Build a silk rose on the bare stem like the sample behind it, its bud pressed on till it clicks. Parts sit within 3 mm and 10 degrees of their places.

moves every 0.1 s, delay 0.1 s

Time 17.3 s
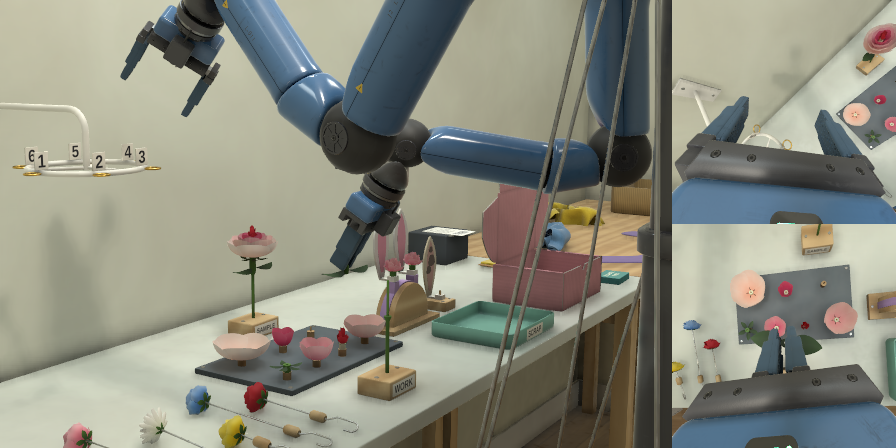C509 R503580656456586525549500587011e608535635 L431512642450572547584553508094e506523575

R530488464500493500500
R529495465500493499500
R526499469500493499500
R521501474499495500500
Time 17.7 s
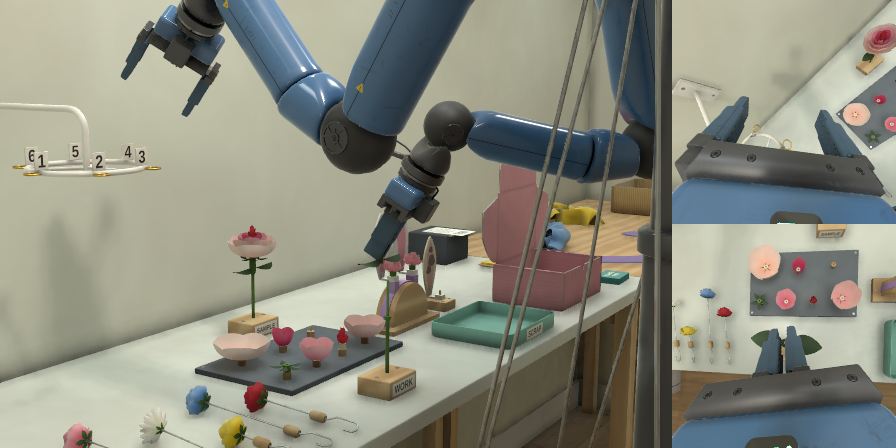C509 R516574640454586521540499592011e621532640 L431512642450572547584553508094e506523575

R516502480499497500500
R511503486500498500500
R507502491
R504501495
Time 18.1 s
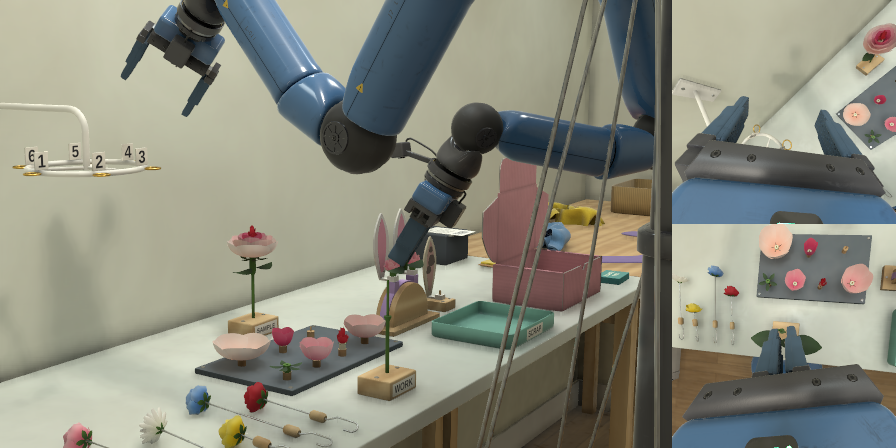C509 R523575631453586518535500594011e626530646 L431512642450572547584553508094e506523575

R502501498
hold
hold
hold
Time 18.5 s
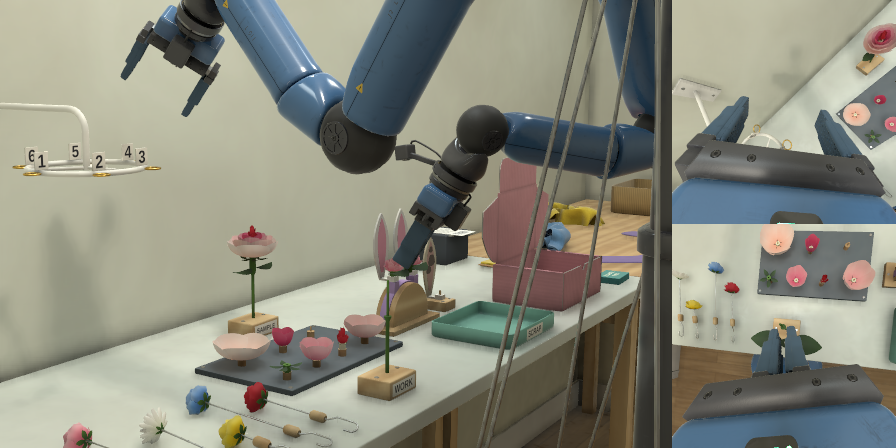C509 R524576630453586518535500594011e627530647 L431512642450572547584553508094e506523575

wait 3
R498500500
R496500500
R493500500
R491501501
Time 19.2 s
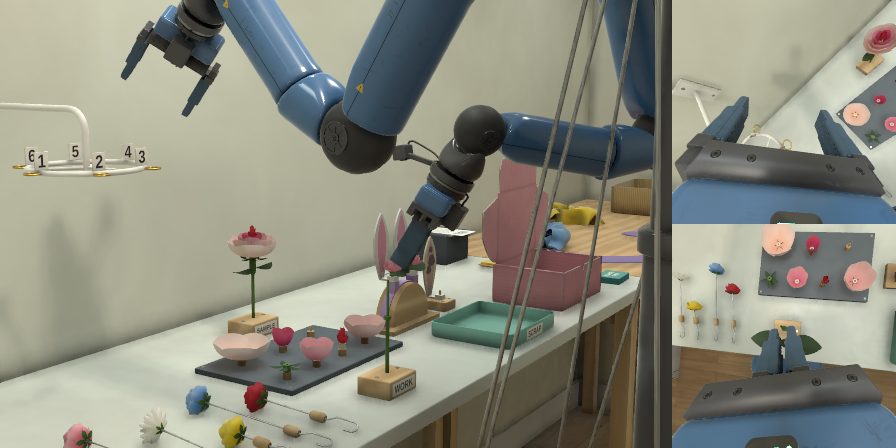C509 R523576630453586518535500594011e626530647 L431512642450572547584553508094e506523575

R490502502
R490502502
R492502501
R493502501
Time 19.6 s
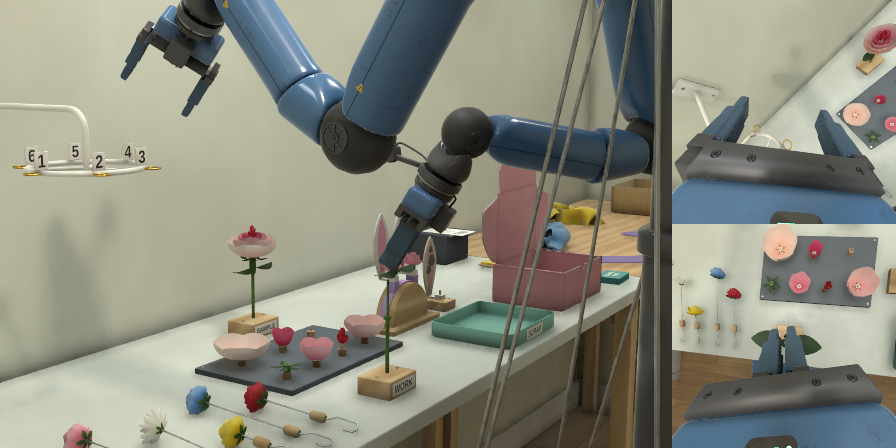C509 R518577631453586518535500594011e623531644 L431512642450572547584553508094e506523575

R495502501
hold
R500501500
R500501500
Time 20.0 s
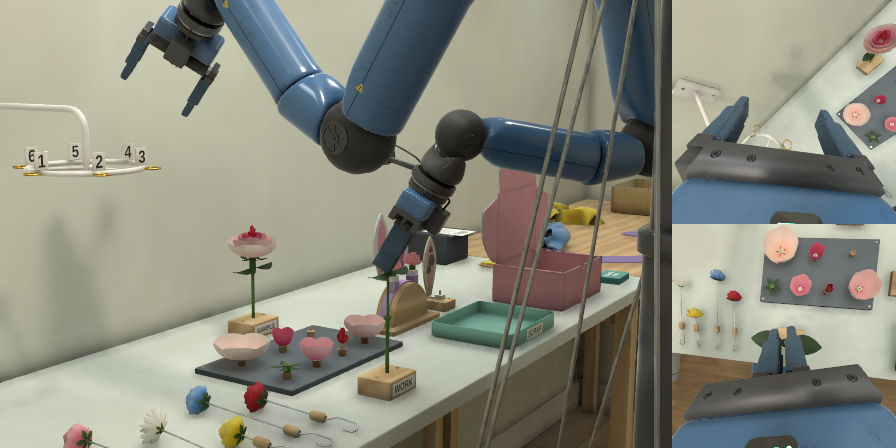C509 R517577631453586518535500594011e621532643 L431512642450572547584553508094e506523575

hold
hold
R500501500
R500503500
R500503500
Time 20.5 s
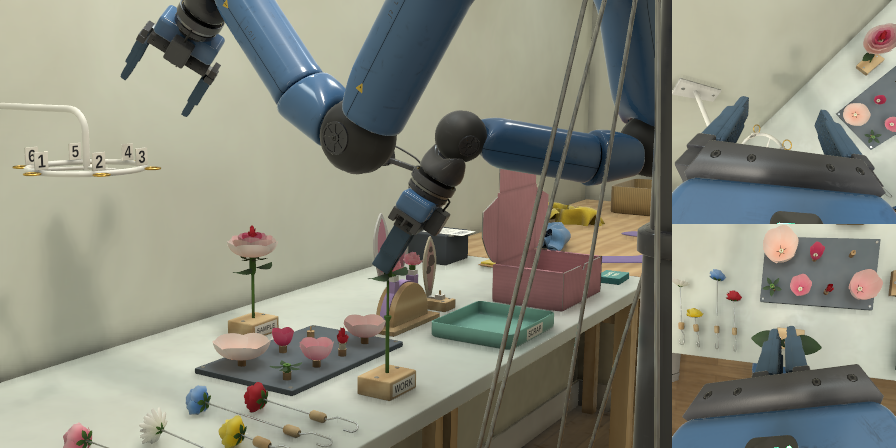C509 R517578631453586518535500594011e621532643 L431512642450572547584553508094e506523575

R501502500
R501502500
R500503499
R500504500
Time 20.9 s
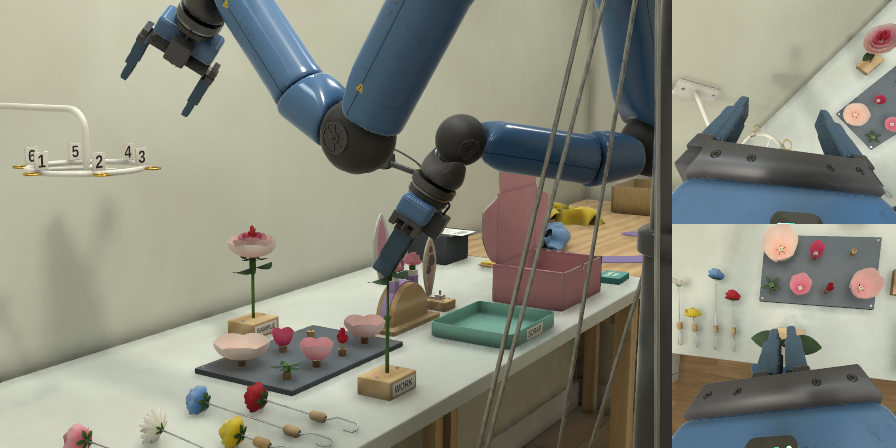C509 R517579631453586518535500594011e621532643 L431512642450572547584553508094e506523575

R500504500
hold
hold
hold
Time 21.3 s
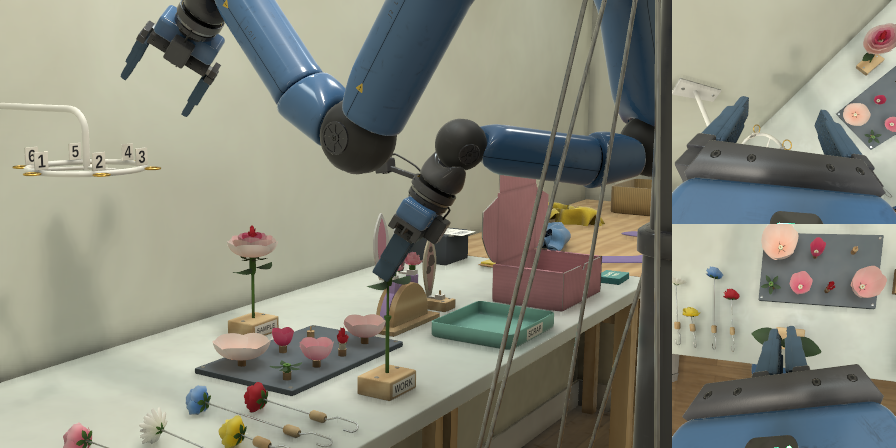C509 R517581631453586518535500594011e621532643 L431512642450572547584553508094e506523575

R500506499500498500500
R500512499500496500500
R500515499499495500500
R500516499500495500500
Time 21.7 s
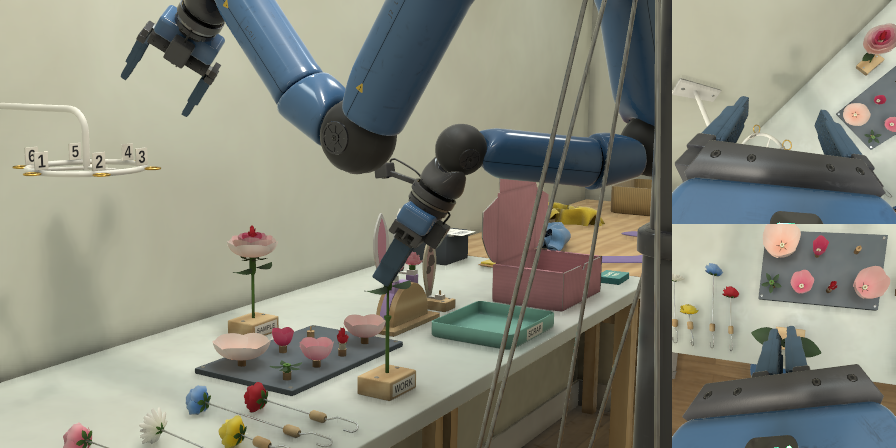C509 R517583631452586517532499595011e621532643 L431512642450572547584553508094e506523575

R500515499500495500500
R500513499500495500500
R500510499500497500500
R500508500500498500500
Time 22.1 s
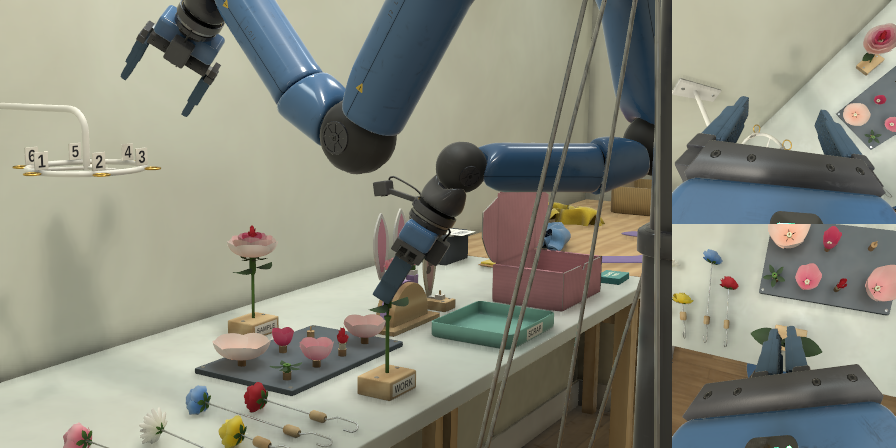C509 R517590631452587513525500597011e622532642 L431512642450572547584553508094e506523575

R500505500
R500503499
hold
hold
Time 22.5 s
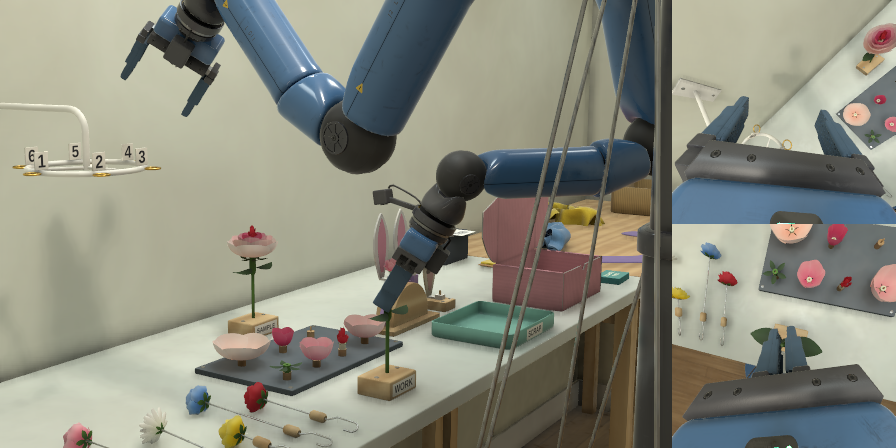C509 R517593631451587512523499597011e622532642 L431512642450572547584553508094e506523575

R500500500500500500517
hold
hold
hold
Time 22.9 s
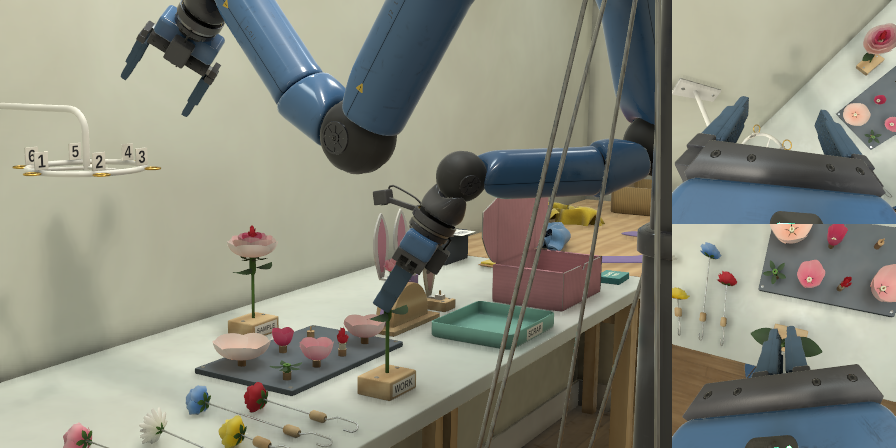C509 R517593631451587512523499597011e622532642 L431512642450572547584553508094e506523575

hold
hold
hold
hold
R500490499
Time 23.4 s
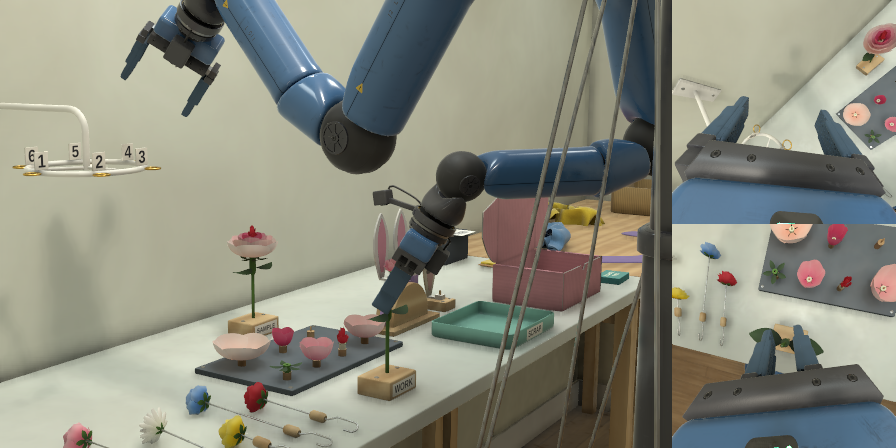C509 R517593631451587512523499597028e622532642 L431512642450572547584553508094e506523575

R500480499
R500473500
R499470500500500500532
R497477501500502500500
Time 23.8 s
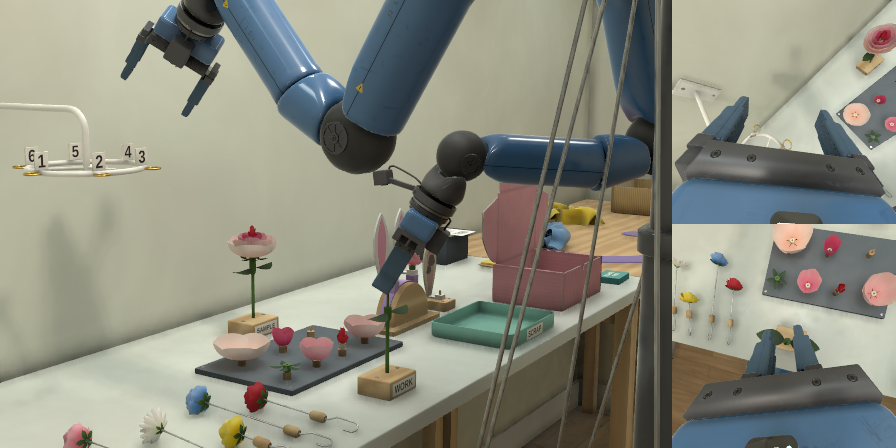C509 R517583631451586512523499597028e623531642 L431512642450572547584553508094e506523575

R494486502500504500500
R488493503500509500500
R482499504500513500500
R477503505500516500500
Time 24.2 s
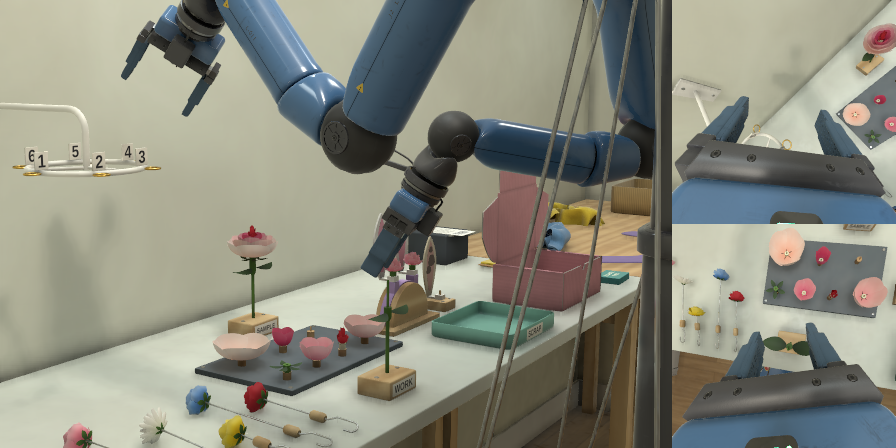C509 R513578632453586517533500595060e619532642 L431512642450572547584553508094e506523575

R476506506500517500500
R475510506500517500500
R474514506500516500500
R472519506500516500500
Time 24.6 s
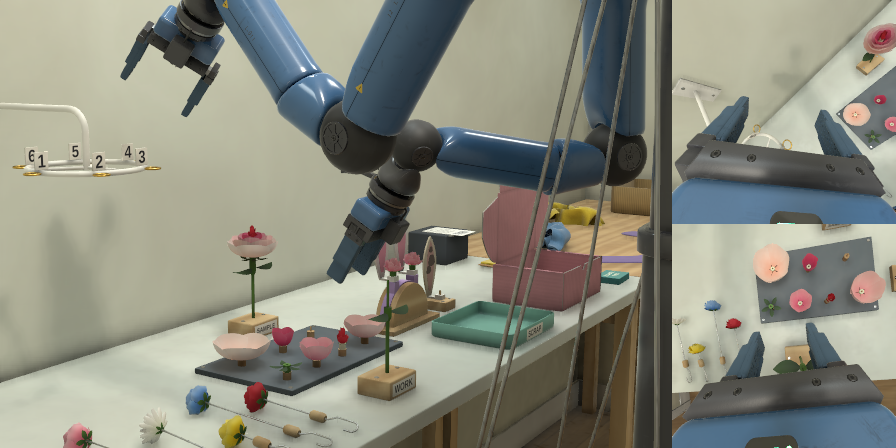C509 R501582635458587528556500583060e605535638 L431512642450572547584553508094e506523575

R470524507500517500500
R468529507500517500500
R468533506500516500500
R472531505500514500500
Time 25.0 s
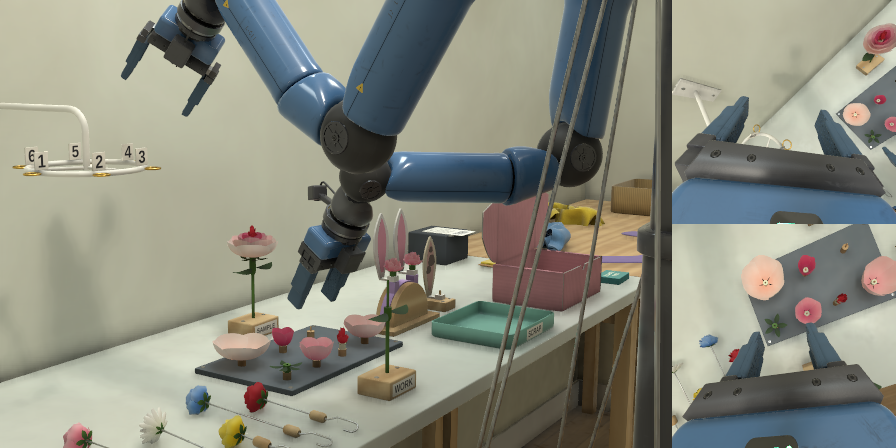C509 R488594638467587538575500566060e587535634 L431512642450572547584553508094e506523575

R477528504500513500500
R486522503500508500500
R493516501
R498510500
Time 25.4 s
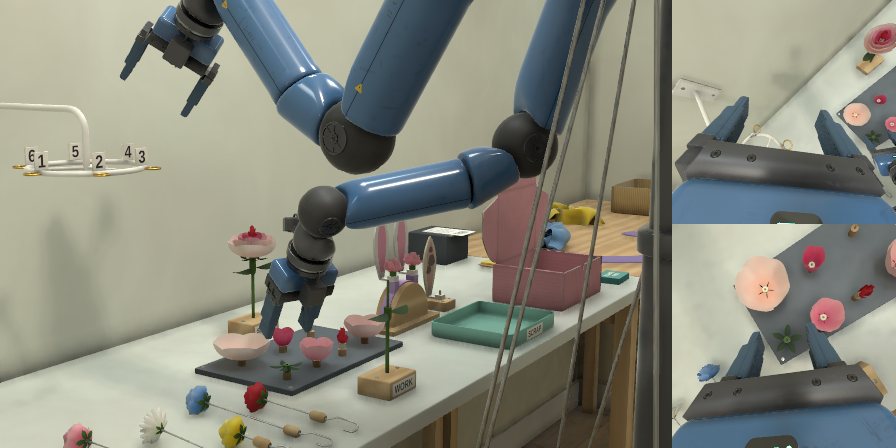C509 R479605640474587543585499553060e570531630 L431512642450572547584553508094e506523575

R500505500
R500502500
hold
hold
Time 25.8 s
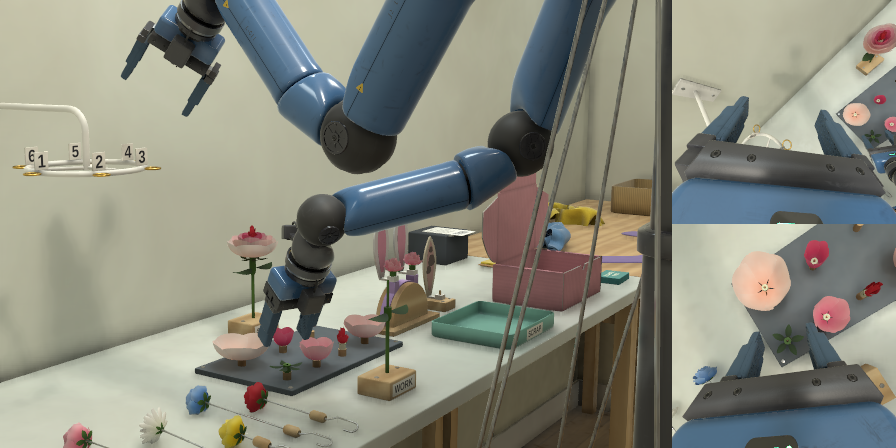C509 R479607640474587542584500554060e568530630 L431512642450572547584553508094e506523575

R501506500500500500462
R501513501
R500515501
R500514501
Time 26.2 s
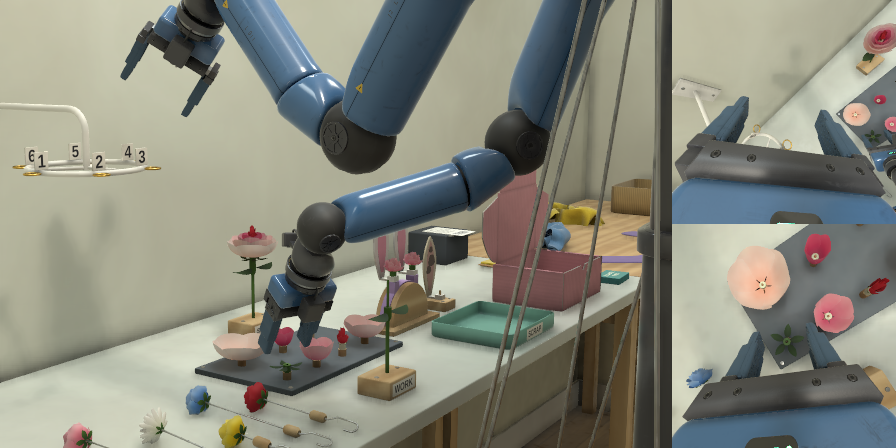C509 R479611640474587543585499553054e567530630 L431512642450572547584553508094e506523575

R501511500
R500507500
R500503499
hold
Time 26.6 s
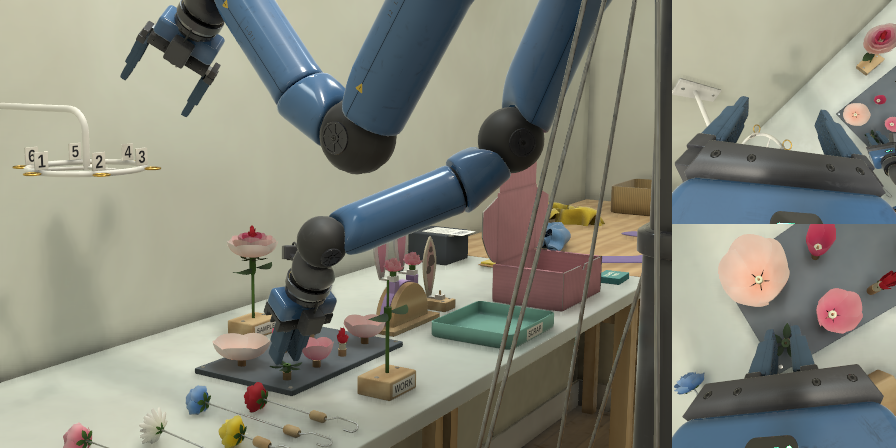C509 R479616640474587543584499554022e564529629 L431512642450572547584553508094e506523575

R501500500
hold
hold
hold
R500501500
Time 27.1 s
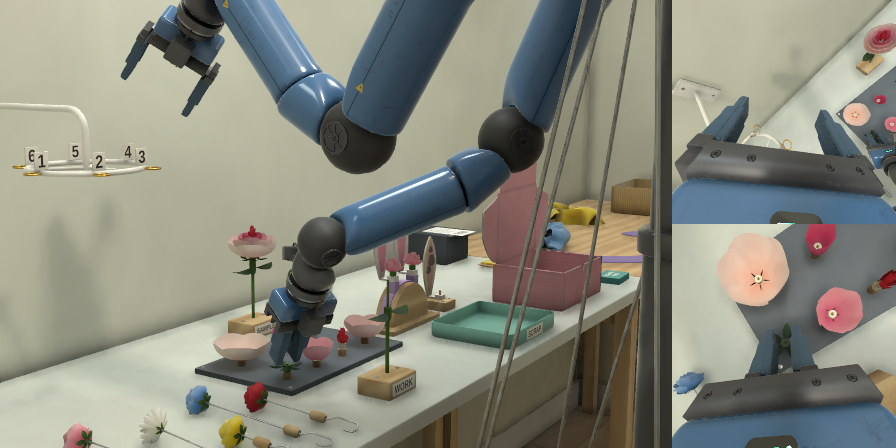C509 R479616640474587542584500554022e564529629 L431512642450572547584553508094e506523575

R500503500500500500489
hold
hold
hold
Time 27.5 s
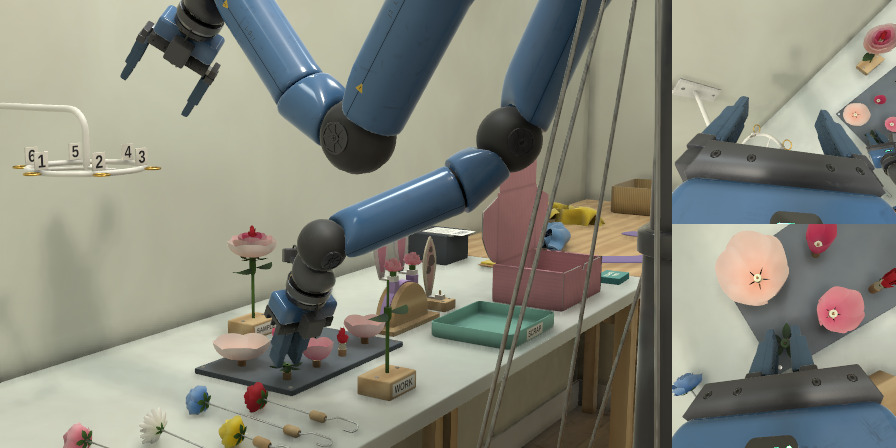C509 R479617640474587542584499553014e564529629 L431512642450572547584553508094e506523575

R500500500500500500497
hold
R500500500500500500495
hold
hold
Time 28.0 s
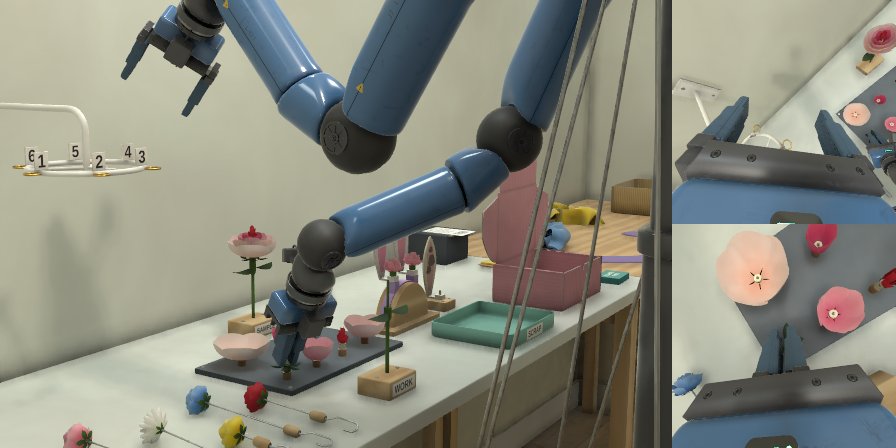C509 R479617640474587542584499553010e563529629 L431512642450572547584553508094e506523575

hold
R500500500500500500505
R500500500500500500511
R500500501
R500501502
hold
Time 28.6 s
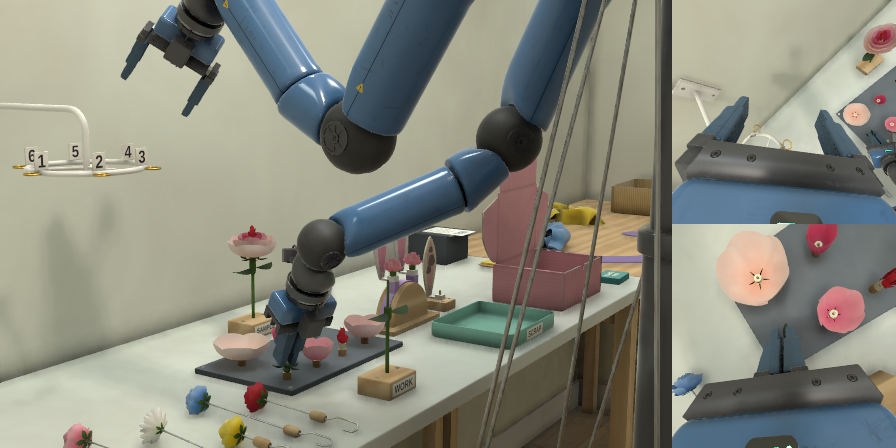C509 R479617640474587542584499553015e563529629 L431512642450572547584553508094e506523575

R499499500
R499499500500500501491
hold
hold
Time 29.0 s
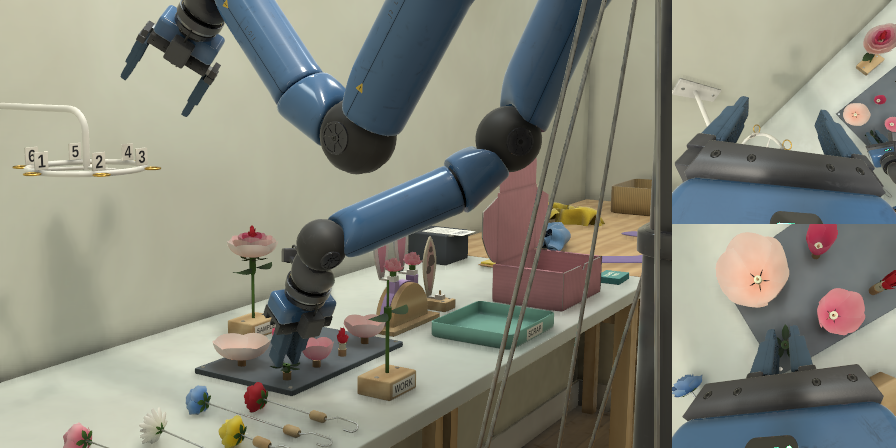C509 R478617641473586543585500553019e563529629 L431512642450572547584553508094e506523575

hold
hold
hold
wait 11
R500499500
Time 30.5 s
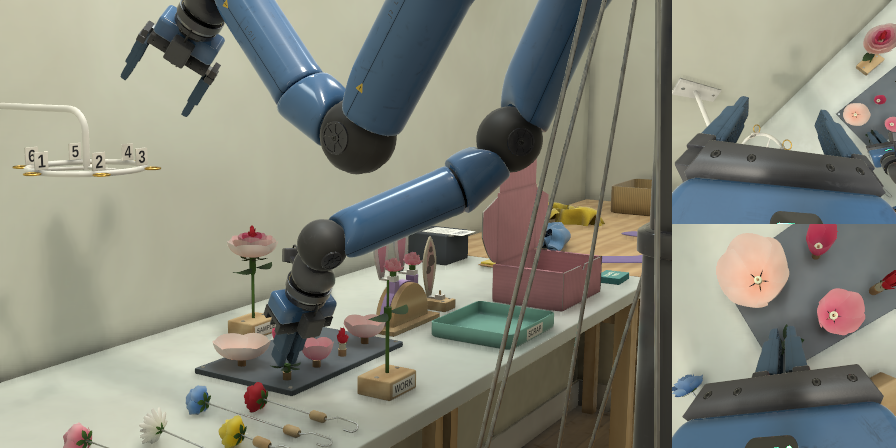C509 R478617641473586543585500553011e564529630 L431512642450572547584553508094e506523575

R500497500
R500494500
R500492500
R500489500
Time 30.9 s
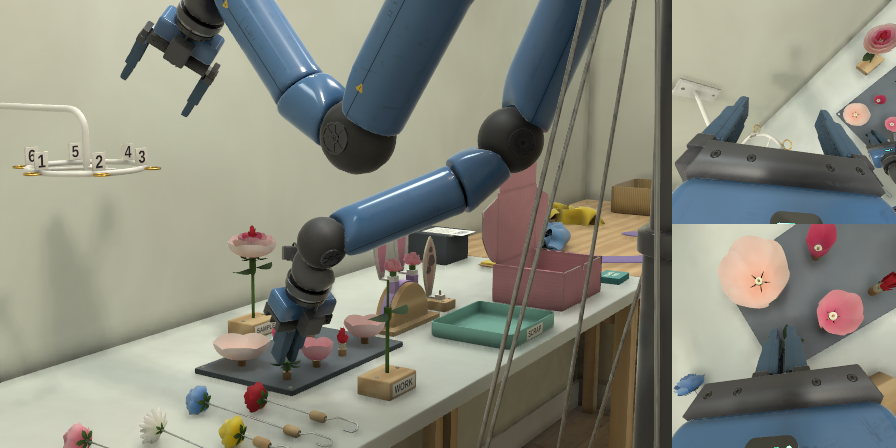C509 R478615641473586542584500554011e564529630 L431512642450572547584553508094e506523575

R501485499
R503481499
R511475498
R519471497
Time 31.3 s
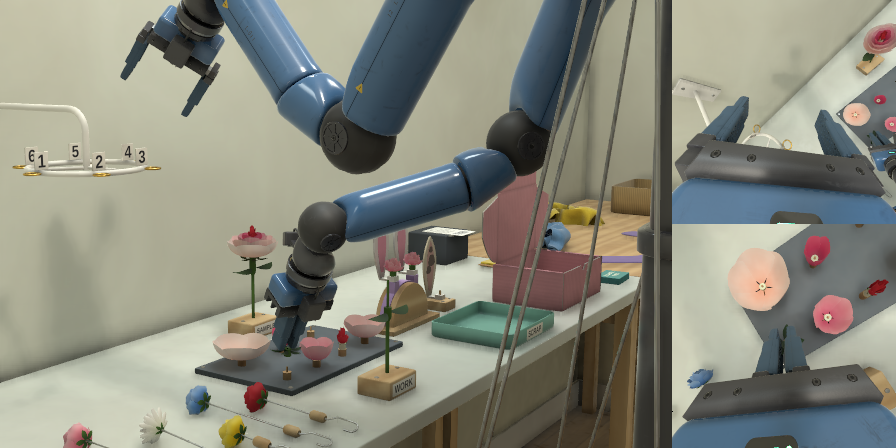C509 R479609641473586542584500554011e568530630 L431512642450572547584553508094e506523575

R525475496
R526481496
R521488497
R514492498
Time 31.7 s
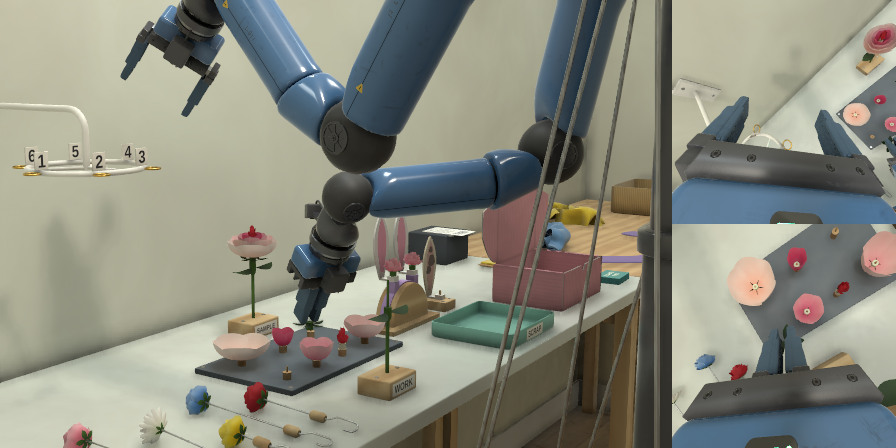C509 R489598639473586542584500554011e581534632 L431512642450572547584553508094e506523575

R508496499
R504498499
hold
hold
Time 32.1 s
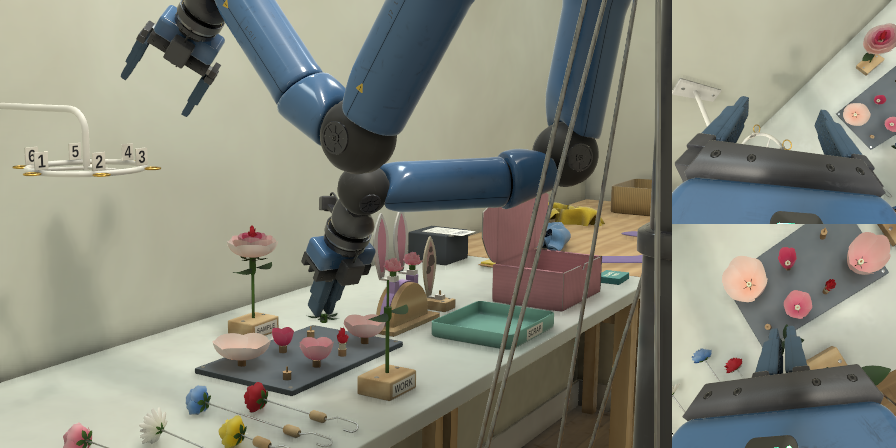C509 R493596638473586542584500554011e586535633 L431512642450572547584553508094e506523575

hold
R501496500
R501492500
R502488499500498500500
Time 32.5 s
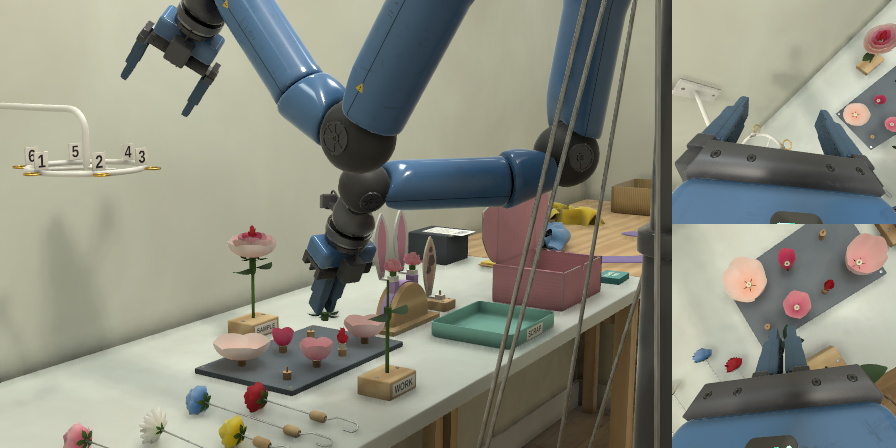C509 R493595638473586543585500553011e586535633 L431512642450572547584553508094e506523575

R504484498500495500500
R506479498500492500500
R508475498500490500500
R511475497500487500500
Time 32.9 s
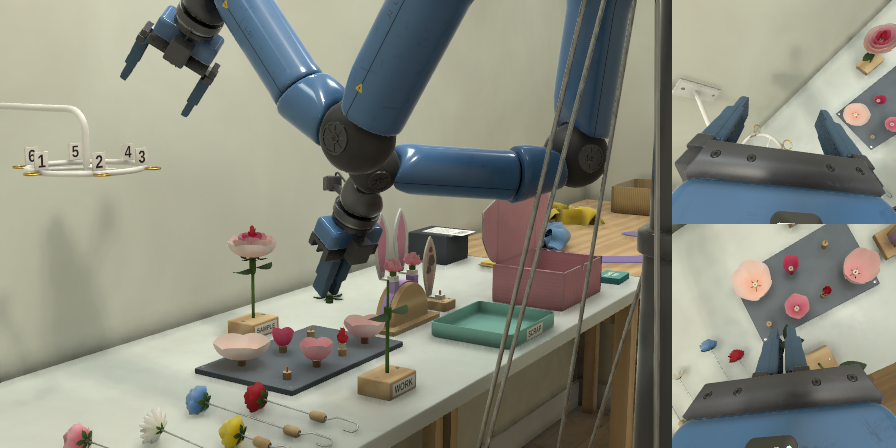C509 R495587637469586540579500561011e590535634 L431512642450572547584553508094e506523575

R513478496500485500500
R514481496500484500500
R514485496500483500500
R515490496500483500500
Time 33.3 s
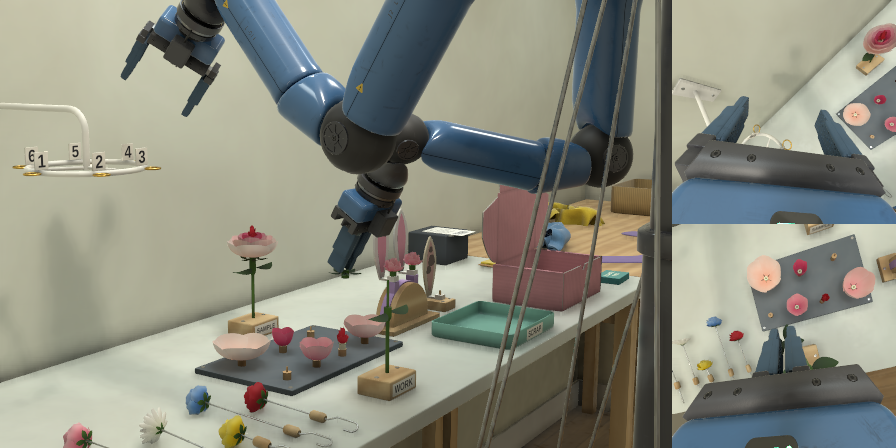C509 R501577635461587531563500578011e600535637 L431512642450572547584553508094e506523575

R515494495500484500500
R515498495500487500500
R515500496500490500500
R514501496500492500500
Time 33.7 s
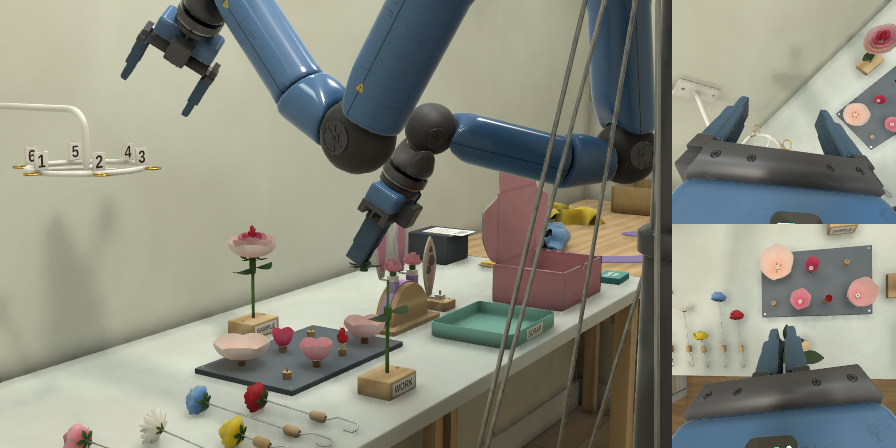C509 R508575633455587522544500590011e610534639 L431512642450572547584553508094e506523575

R512501497500494500500
R510501498
R508501499
R505501499
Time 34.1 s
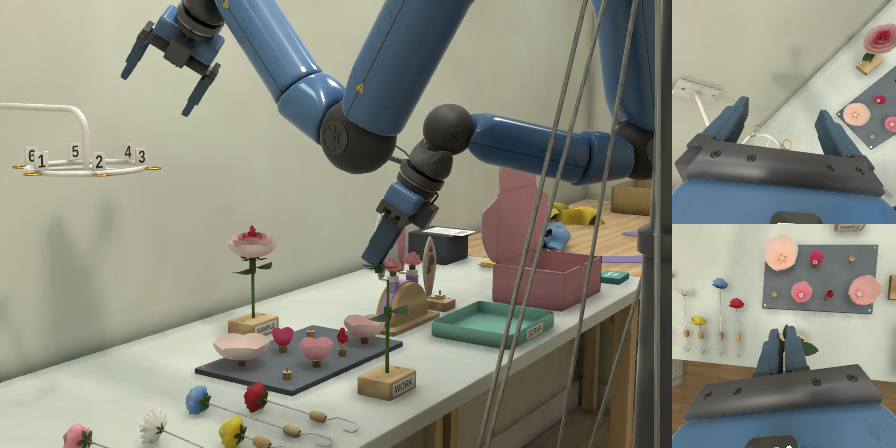C509 R513575632453586518537500593011e617533641 L431512642450572547584553508094e506523575

R503501499
hold
hold
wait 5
R502500500
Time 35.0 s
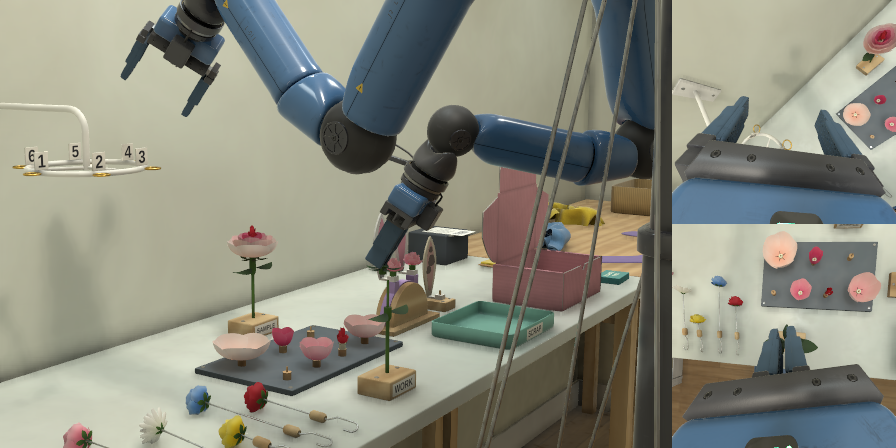C509 R514576632453587519537500593011e618533642 L431512642450572547584553508094e506523575

R503500500
R503500499
R503501499
R503502500
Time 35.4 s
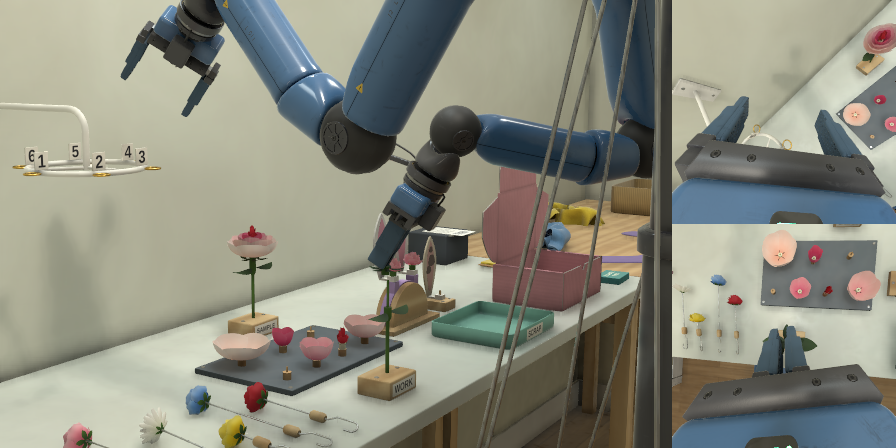C509 R515576632453587519537500593011e619532642 L431512642450572547584553508094e506523575

R502502500
R501502499
hold
R501501500
